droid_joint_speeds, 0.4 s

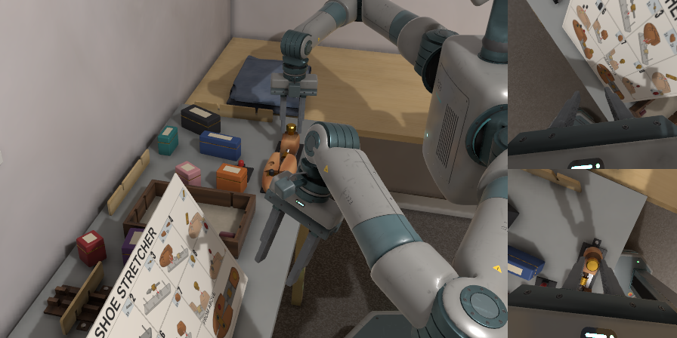R joints 94 78 -101 133 -94 84 149, 411 -396 74, 0 0 -100, -100 6 0, 37. L joints 86 62 -71 135 82 -100 121, 503 312 191, 30 5 -95, 75 -63 20, 60. Torso joints 674. Base. Camera 582 1069 905, -4 -83 -55, -100 3 2

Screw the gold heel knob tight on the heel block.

[0.05, 0.00, -0.07, 0.00, -0.02, -0.02, -1.83, 0.71, 0.00, 0.00, 0.00, 0.00, 0.00, 0.00, 0.00, 0.53, 0.001, 0.000, 0.000, 0.000]
